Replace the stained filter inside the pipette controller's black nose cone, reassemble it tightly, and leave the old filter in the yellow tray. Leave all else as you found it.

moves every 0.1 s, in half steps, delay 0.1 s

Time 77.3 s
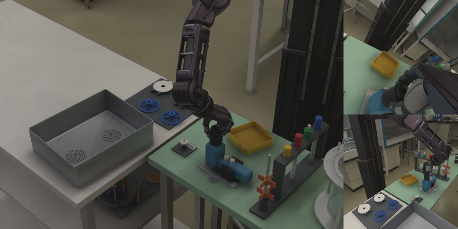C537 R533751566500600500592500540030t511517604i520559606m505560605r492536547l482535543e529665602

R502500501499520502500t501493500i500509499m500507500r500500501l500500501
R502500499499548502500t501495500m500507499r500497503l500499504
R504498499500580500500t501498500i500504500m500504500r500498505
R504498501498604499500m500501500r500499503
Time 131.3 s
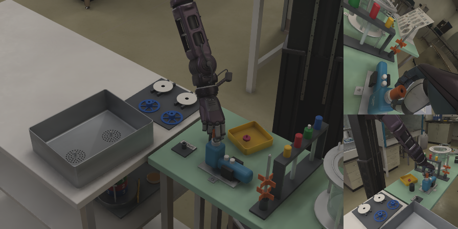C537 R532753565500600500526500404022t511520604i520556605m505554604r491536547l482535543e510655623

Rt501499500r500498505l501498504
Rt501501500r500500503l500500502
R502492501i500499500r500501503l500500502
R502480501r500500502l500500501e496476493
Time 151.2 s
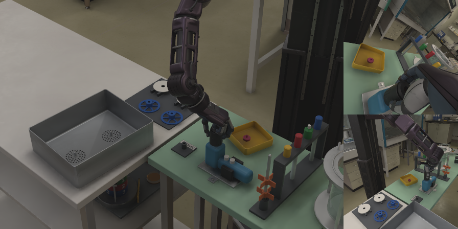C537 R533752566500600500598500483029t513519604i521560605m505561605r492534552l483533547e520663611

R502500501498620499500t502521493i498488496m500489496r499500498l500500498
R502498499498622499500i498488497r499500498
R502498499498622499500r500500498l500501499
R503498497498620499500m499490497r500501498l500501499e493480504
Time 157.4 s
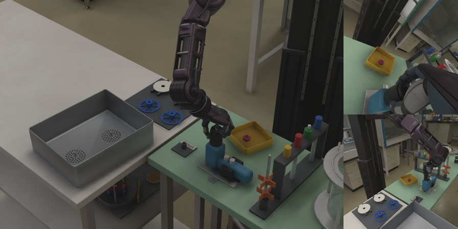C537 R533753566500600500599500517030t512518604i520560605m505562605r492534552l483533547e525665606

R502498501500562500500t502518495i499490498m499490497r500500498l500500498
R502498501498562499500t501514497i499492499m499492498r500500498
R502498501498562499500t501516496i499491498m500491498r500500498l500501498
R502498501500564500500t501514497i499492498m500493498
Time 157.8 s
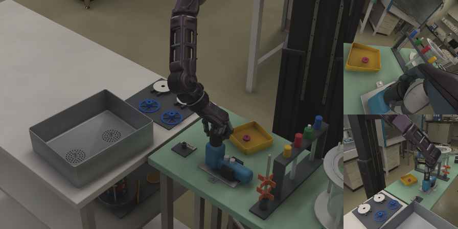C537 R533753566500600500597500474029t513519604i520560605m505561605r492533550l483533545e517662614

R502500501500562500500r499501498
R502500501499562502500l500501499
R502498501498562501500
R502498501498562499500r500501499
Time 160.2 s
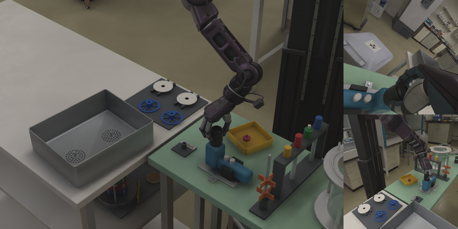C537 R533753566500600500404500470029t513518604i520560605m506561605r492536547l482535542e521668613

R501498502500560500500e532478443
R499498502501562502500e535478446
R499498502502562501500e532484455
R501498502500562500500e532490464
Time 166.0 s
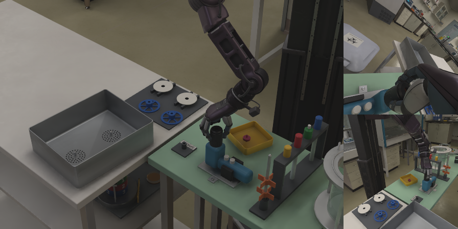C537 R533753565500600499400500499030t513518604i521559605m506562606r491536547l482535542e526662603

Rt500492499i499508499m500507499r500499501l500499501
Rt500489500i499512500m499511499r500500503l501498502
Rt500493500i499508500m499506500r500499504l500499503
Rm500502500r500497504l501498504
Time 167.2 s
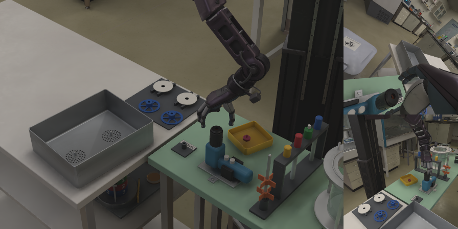C537 R533737566500600499400500500065t512501604i520578605m505578605r492534555l482533550e522648602

R489422551502502501500e476416516
R488444555e477436522
R490466547
R495482530
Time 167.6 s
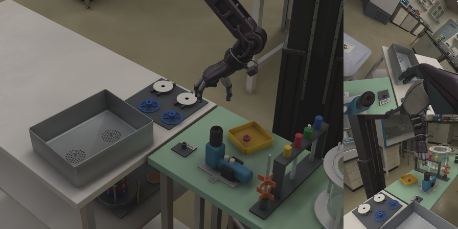C537 R530725576500600499400500501065t512501604i520578605m505578605r492534555l482533550e517635606

hold
hold
hold
hold
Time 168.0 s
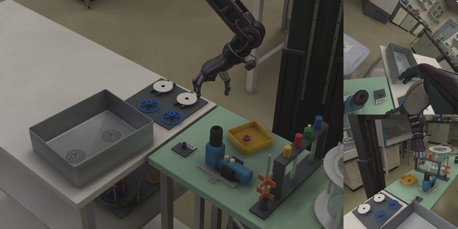C537 R530724577500600500400500501065t512501604i520578605m505578605r492534555l482533550e516634607

hold
hold
hold
hold
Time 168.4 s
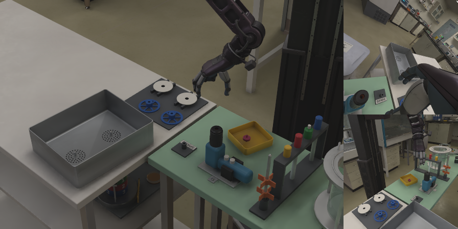C537 R530724577500600500400500501065t512501604i520578605m505578605r492534555l482533550e516634607

hold
hold
hold
hold
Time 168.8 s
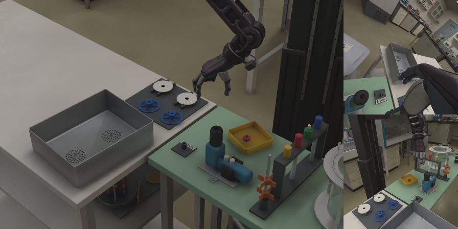C537 R530724577500600500400500501065t512501604i520578605m505578605r492534555l482533550e516634607

done
